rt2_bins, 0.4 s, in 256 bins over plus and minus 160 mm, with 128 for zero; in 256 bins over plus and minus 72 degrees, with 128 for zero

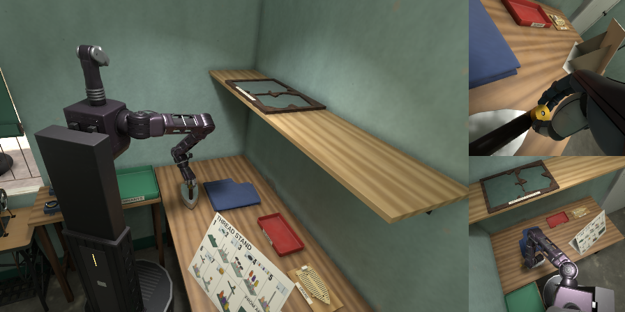R 299 -288 141, 0 0 -100, -56 -83 0, 19, tips 12 23 104, 20 54 105, 6 55 105, -9 36 47, -18 35 43. Base. Camera -794 -709 1048, 84 15 -51, 22 -97 8

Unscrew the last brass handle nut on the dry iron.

0 127 128 128 128 128 84 165 128 118 129 128 136 129 128 135 129 128 128 128 128 128 128 128 128 128
